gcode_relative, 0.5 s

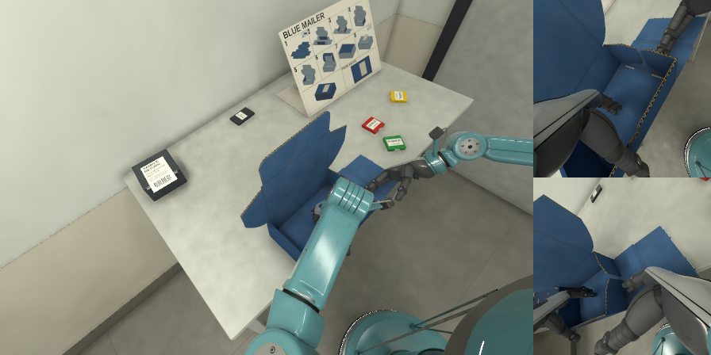R 418 -155 71, -5 99 -15, 68 -8 -73, 96, tips 15 -12 123, 21 106 124, 4 107 126. L 436 7 40, -36 13 -92, -88 27 39, 96, tips 15 12 123, 21 -105 124, 4 -106 126. Base. Camera 319 256 675, 48 -32 -82, -66 -75 -10

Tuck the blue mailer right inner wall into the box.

T1 G91 G1 X-70.1 Y-39.7 Z-30.0 A27.2 B-4.5 C-9.8 S96.0
